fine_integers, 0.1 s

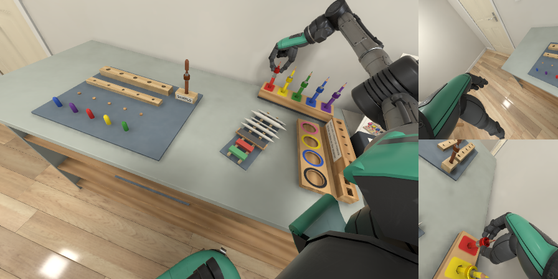R 548 -648 933, 4 -11 -99, 90 44 -1, 15, tips 15 30 124, 24 61 125, 6 60 125, -10 43 56, -22 42 51. L 485 287 1289, 0 0 -100, -95 -30 0, 96, tips 15 12 123, 21 -106 124, 4 -106 125, -13 -107 122, -28 -104 102. Base. Head -32 39. Camera 163 -46 1214, 51 -42 -76, -52 -84 11
54775,-64810,93327,16061,25910,-1092,1514,1522,3012,12423,2425,6089,12504,632,5962,12521,-980,4265,5577,-2201,4194,5075,48474,28737,128938,-25316,18585,2,9600,1506,1199,12309,2110,-10566,12423,402,-10620,12530,-1254,-10690,12154,-2814,-10437,10222,0,0,0,-5658,6826

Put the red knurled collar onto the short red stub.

54785,-64815,93083,16057,25904,-1091,23,1571,3903,12211,2351,5713,12397,611,5466,12321,-989,4283,5552,-2169,4195,5074,48459,28741,128948,-25317,18584,-2,9600,1504,1199,12309,2110,-10566,12423,402,-10620,12530,-1255,-10690,12154,-2815,-10437,10222,-5,-4,-2,-5659,6811
